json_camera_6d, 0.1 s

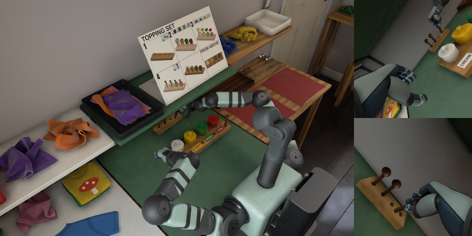R -2 -35 1590, -27 51 82, -70 -69 20, 3, tips 14 30 104, 17 43 105, 3 47 106, -11 40 102. L -52 190 1303, -14 56 81, 59 71 -39, 45, tips 13 -11 105, 18 -68 105, 3 -68 105, -10 -69 102. Base. Camera 1165, -1 -73 -69
{"right": {"position": [-0.002, -0.035, 1.590], "rotation": [-0.665, 0.515, -0.541, -0.697, -0.688, 0.201], "gripper": 0.003, "thumb": [0.014, 0.030, 0.104], "index": [0.017, 0.043, 0.105], "middle": [0.003, 0.047, 0.106], "ring": [-0.011, 0.040, 0.102]}, "left": {"position": [-0.052, 0.190, 1.303], "rotation": [0.794, -0.426, 0.433, 0.591, 0.707, -0.388], "gripper": 0.045, "thumb": [0.013, -0.011, 0.105], "index": [0.018, -0.068, 0.105], "middle": [0.003, -0.068, 0.105], "ring": [-0.010, -0.069, 0.102]}, "base": [0.000, 0.000, 0.000]}

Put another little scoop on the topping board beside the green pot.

{"right": {"position": [0.036, -0.035, 1.573], "rotation": [-0.665, 0.514, -0.542, -0.698, -0.687, 0.204], "gripper": 0.000, "thumb": [0.013, 0.037, 0.101], "index": [0.017, 0.040, 0.104], "middle": [0.004, 0.040, 0.103], "ring": [-0.011, 0.041, 0.102]}, "left": {"position": [-0.052, 0.190, 1.303], "rotation": [0.794, -0.425, 0.434, 0.591, 0.708, -0.388], "gripper": 0.044, "thumb": [0.013, -0.010, 0.104], "index": [0.018, -0.068, 0.105], "middle": [0.003, -0.069, 0.105], "ring": [-0.010, -0.069, 0.102]}, "base": [0.000, 0.000, 0.000]}
